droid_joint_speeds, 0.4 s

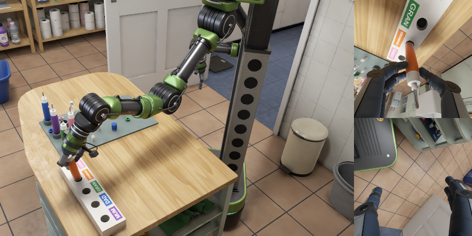R joints -1 -48 138 0 -109 0, 183 -220 759, 37 0 -93, 93 0 37, 126, tips 0 -75 146, 12 74 147, -12 74 147. L joints 56 45 70 8 -75 -159, 517 758 970, 31 -19 -93, 36 93 -6, 18, tips 0 19 144, 12 -18 146, -12 -16 145. Torso joints 566. Base. Camera 103 1579 1806, 6 -80 -59, -99 -12 6

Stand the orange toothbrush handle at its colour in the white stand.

[0.04, -0.01, 0.00, -0.01, 0.02, -0.04, 0.00, 0.000, 0.000, 0.000, 0.000, 0.000, 0.000, 0.000, 0.000, 0.000, 0.01, 0.05, 0.10, 0.00, -0.14, 0.01, 0.97, 0.000, 0.000, 0.000, 0.000, 0.000, 0.000, 0.000, -0.001, 0.002, 0.002, 0.000, 0.000, -0.002]
